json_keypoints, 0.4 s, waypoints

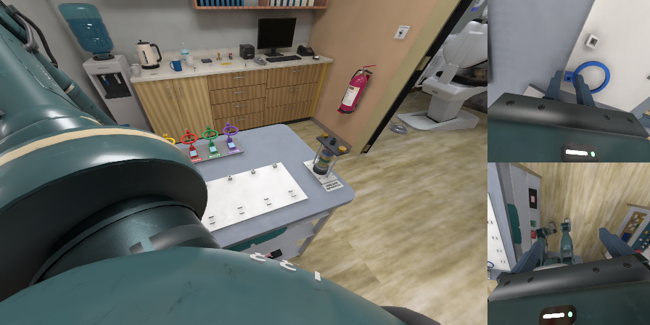R 351 -224 359, 0 0 -100, 0 -100 0, 110. L 98 549 30, 0 -1 -100, -23 -97 1, 27. Base. Head 46 44. Camera 86 60 544, 50 52 -69, 72 -69 0
{"right": {"points": [351.4, -223.9, 478.9, 351.4, -158.9, 358.9, 351.4, -288.9, 358.9]}, "left": {"points": [98.9, 549.6, 149.8, 92.9, 525.7, 30.1, 103.6, 571.5, 29.6]}, "base": [0.0, 0.0, 0.000], "head": [0.811, 0.767]}

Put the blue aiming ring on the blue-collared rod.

{"right": {"points": [351.3, -224.1, 478.8, 351.3, -159.0, 358.8, 351.3, -289.0, 358.8]}, "left": {"points": [99.1, 549.5, 147.9, 93.1, 525.3, 28.1, 103.9, 571.6, 27.6]}, "base": [-0.1, 0.0, 0.000]}
